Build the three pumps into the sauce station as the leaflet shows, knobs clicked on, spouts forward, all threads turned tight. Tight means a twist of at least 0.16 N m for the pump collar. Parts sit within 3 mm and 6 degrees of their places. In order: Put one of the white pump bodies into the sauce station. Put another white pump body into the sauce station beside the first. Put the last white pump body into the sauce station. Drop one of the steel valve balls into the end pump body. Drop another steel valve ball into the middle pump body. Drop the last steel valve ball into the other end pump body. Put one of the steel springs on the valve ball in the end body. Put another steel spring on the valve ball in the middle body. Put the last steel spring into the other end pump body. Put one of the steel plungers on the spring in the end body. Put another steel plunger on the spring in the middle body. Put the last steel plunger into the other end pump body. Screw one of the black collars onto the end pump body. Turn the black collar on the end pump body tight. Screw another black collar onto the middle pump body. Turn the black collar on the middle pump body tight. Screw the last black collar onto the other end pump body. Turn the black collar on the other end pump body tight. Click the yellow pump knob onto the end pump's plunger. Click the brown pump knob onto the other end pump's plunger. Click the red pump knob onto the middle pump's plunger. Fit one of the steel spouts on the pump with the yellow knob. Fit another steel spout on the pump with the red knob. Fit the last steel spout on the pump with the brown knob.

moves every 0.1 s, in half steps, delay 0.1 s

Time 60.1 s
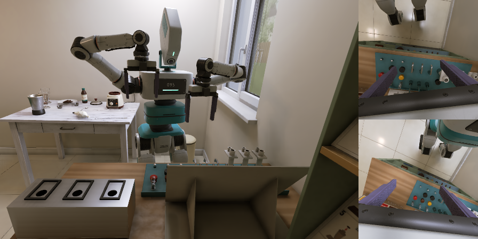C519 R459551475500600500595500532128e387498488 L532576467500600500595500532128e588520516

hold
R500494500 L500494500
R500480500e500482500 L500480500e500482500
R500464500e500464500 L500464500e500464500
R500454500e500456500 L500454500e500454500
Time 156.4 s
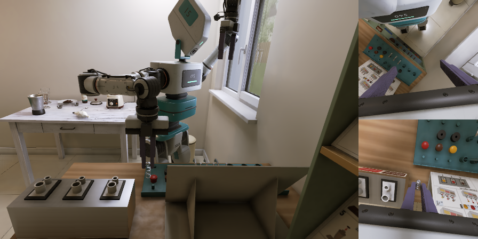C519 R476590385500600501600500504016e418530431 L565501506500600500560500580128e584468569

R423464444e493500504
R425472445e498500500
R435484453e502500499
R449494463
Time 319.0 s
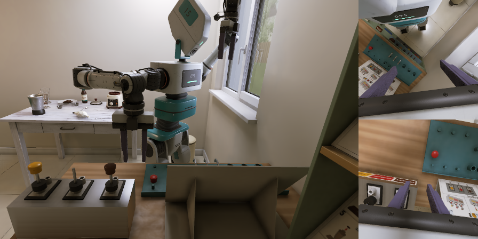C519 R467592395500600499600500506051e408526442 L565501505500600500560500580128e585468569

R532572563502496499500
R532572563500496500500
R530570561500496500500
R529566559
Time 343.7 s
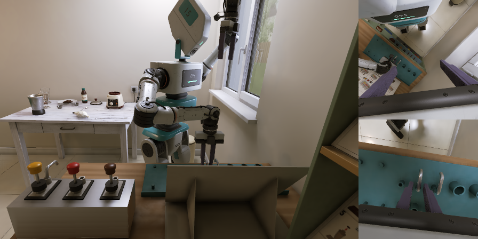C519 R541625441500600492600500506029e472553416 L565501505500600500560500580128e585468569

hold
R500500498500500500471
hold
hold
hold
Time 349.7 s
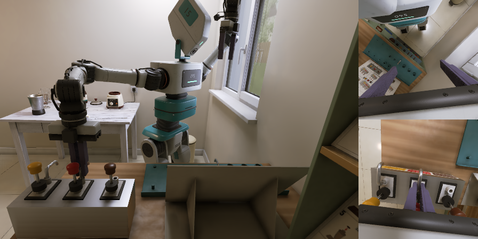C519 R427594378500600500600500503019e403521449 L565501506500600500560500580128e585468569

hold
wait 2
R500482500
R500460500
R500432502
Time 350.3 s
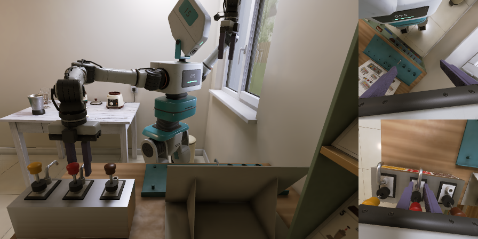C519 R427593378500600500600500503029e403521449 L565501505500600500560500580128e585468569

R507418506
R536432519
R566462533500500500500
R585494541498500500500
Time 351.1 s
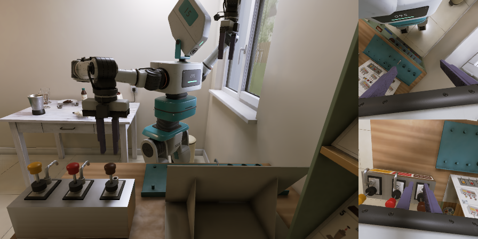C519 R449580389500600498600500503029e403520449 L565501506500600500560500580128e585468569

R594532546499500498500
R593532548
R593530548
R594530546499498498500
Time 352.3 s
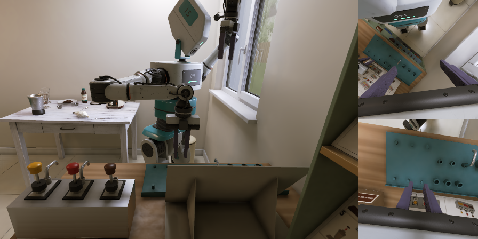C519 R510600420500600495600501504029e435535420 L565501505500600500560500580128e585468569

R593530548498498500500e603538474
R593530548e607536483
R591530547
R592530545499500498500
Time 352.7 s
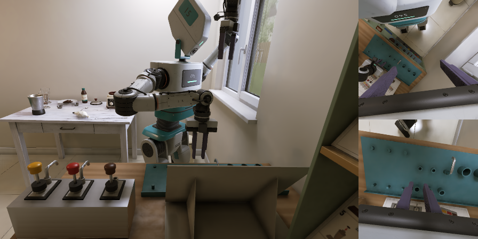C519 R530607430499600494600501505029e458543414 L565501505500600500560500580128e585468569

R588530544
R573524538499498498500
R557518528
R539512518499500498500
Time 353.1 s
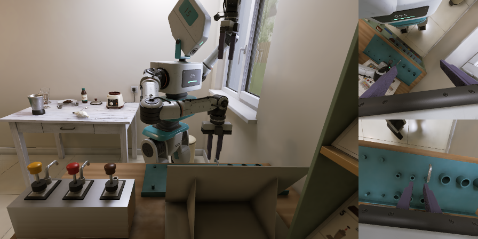C519 R549613440500600493600501505029e480550416 L565501505500600500560500580128e585468569

R524508512
hold
hold
R500500500500500500500
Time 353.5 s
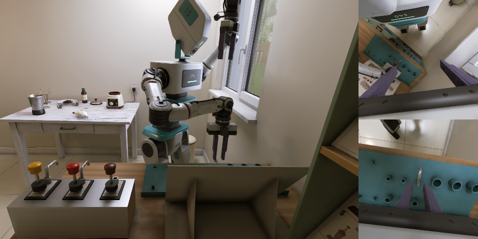C519 R555615443500600492600500505029e486552418 L565501505500600500560500580128e585468569

hold
hold
R500514498
R499530498
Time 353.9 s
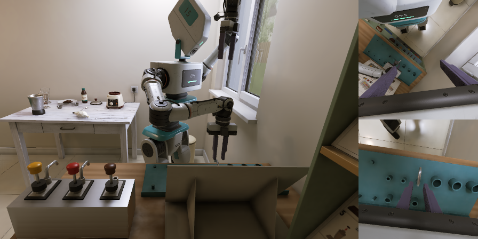C519 R555615443500600492600500505029e486552418 L565501505500600500560500580128e585468569

R499542498
R501542496
R501534496
R500520498
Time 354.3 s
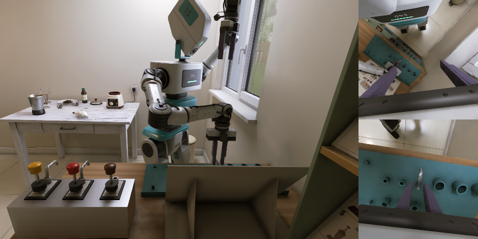C519 R555623442500600492600500505029e485555419 L565501505500600500560500580128e585468569

R500510500
hold
hold
R500500498500500500471
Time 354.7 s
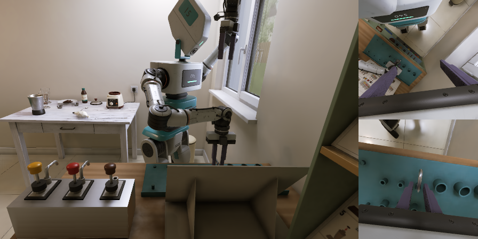C519 R555626442500600492600500505029e485557419 L565501505500600500560500580128e585468569

hold
hold
hold
hold
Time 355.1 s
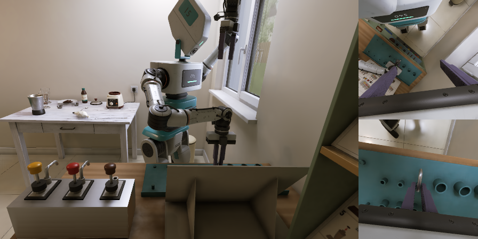C519 R555626442500600492600500505009e485557419 L565501505500600500560500580128e585468569

hold
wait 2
R500480500e501484494
R496460499
R482446489
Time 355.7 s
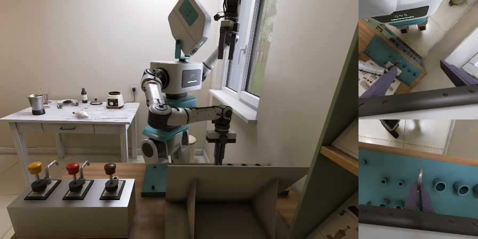C519 R555623442500600492600500505008e485555419 L565501505500600500560500580128e585468569

R463442476
R439450462502500500500
R421460452
R412464448
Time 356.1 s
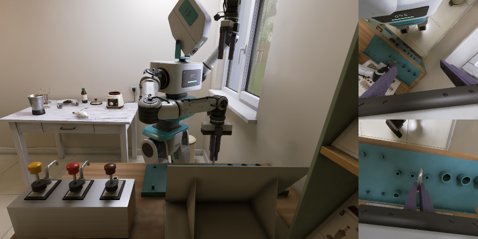C519 R545611435501600493600499505008e476549415 L565501506500600500560500580128e585468569

R410466447503502503500
R412466448
R412466446
R412466446502500500500
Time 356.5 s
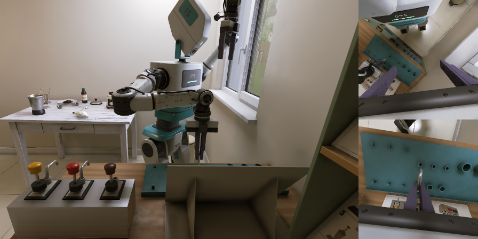C519 R526604424501600494600500505008e454542415 L565501505500600500560500580128e585468569

R412464446
R412464446502500500500
R412466448501502502500
R412466448501502502500
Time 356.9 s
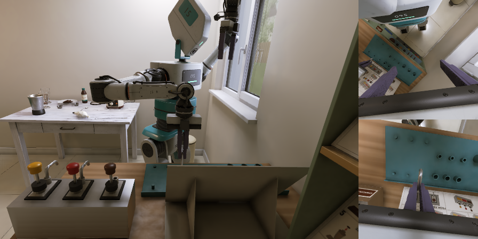C519 R506596412501600496600499504008e433534421 L565501505500600500560500580128e585468569

R412464446
R413464444502500500500
R412466446e456482537
R412466446502502500500e463490534
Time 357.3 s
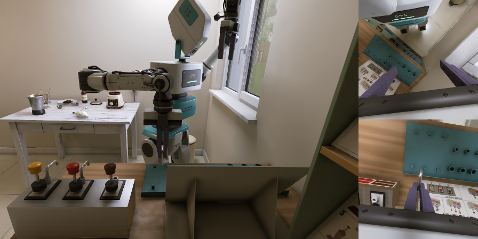C519 R487588400501600497600499504008e419527431 L565501506500600500560500580128e585468569

R411464445501502502500
R411464445501500502500
R412466448501500502500
R412476448
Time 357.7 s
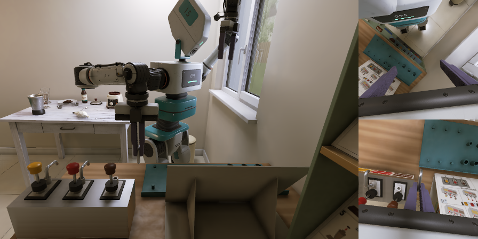C519 R468580388501600499600499503008e412525437 L565501505500600500560500580128e585468569

R420488449501502502500
R446518466
R475544484
R493542494
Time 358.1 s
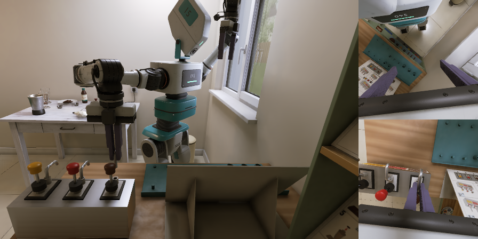C519 R453581379500600501600500502008e410523439 L565501505500600500560500580128e585468569

R498526500
R500512500
R502504500
hold
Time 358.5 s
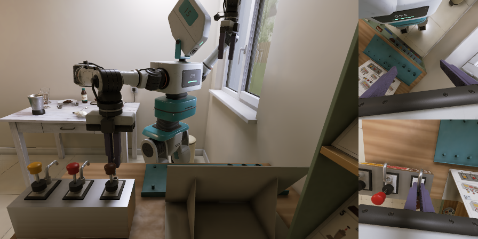C519 R453586379500600500600500502008e410523440 L565501506500600500560500580128e585468569

hold
R500508500
R500516500
R500520500
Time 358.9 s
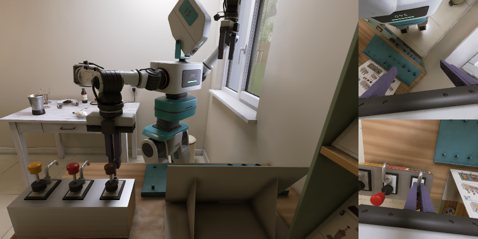C519 R453587379499600500600501502008e410523440 L565501506500600500560500580128e585468569

R500518500
R500518500
R499520498
R499520498
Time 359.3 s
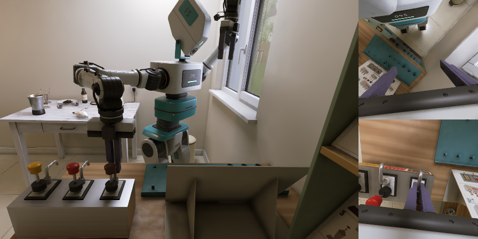C519 R453592379500600500600500502008e410523440 L565501506500600500560500580128e585468569

R500518498
hold
R500502498
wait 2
R500502498500500498521
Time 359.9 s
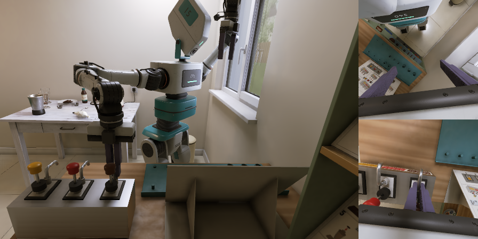C519 R453594379499600500600501502008e410523440 L565501506500600500560500580128e585468569

hold
R500502498498500500500
hold
hold
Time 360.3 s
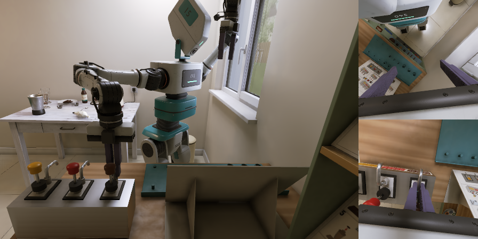C519 R453594379500600500600500503015e410523440 L565501506500600500560500580128e585468569

hold
hold
hold
R500482500
R500462500
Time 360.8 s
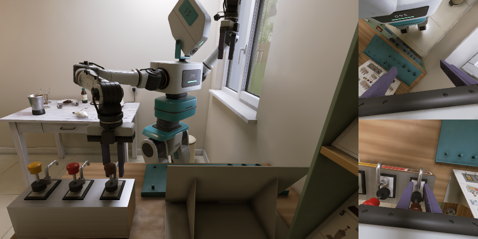C519 R453594379500600500600500503029e410523440 L565501505500600500560500580128e585468569

R502438500e500508498
R505420505
R519420521
R535432542502500500531
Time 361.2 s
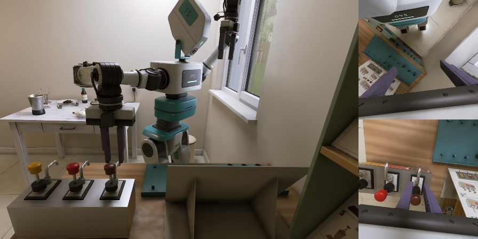C519 R454580380500600499600500502029e410524440 L565501505500600500560500580128e585468569

R553458560
R565482572
R566494576
R564496573
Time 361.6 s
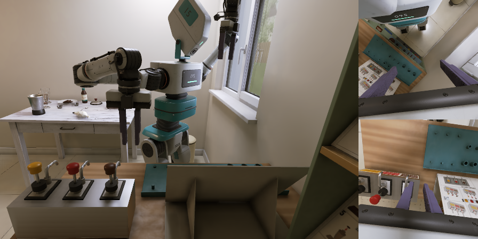C519 R465572393500600500600500502036e410523440 L565501506500600500560500580128e585468569

R555498563
R542500547
R527500531
R518500519
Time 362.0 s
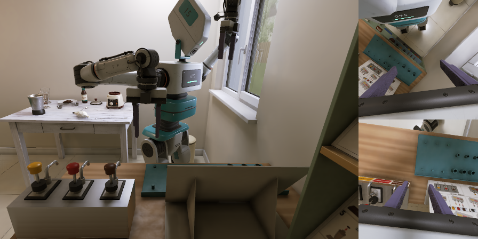C519 R476571405500600500600500502060e411524438 L565501506500600500560500580128e585468569

R508500510
hold
R500500500
hold
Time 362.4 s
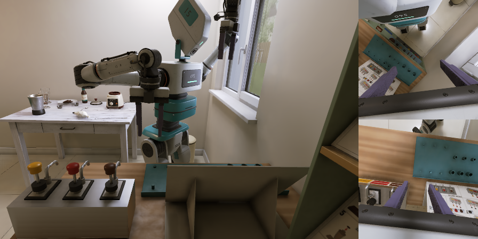C519 R477571407500600500600500502060e412524438 L565501505500600500560500580128e585468569

hold
hold
hold
hold
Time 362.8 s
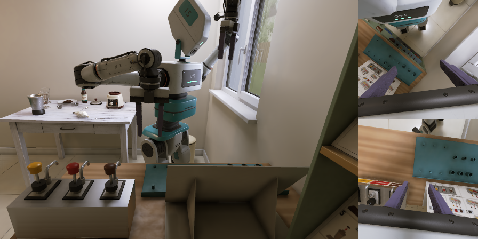C519 R477571407500600500600500502060e412524437 L565501505500600500560500580128e585468569

hold
hold
hold
hold
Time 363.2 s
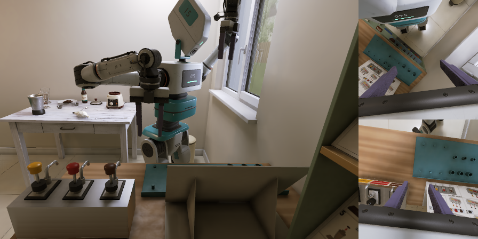C519 R477571407500600500600500502060e412524437 L565501506500600500560500580128e585468569

done
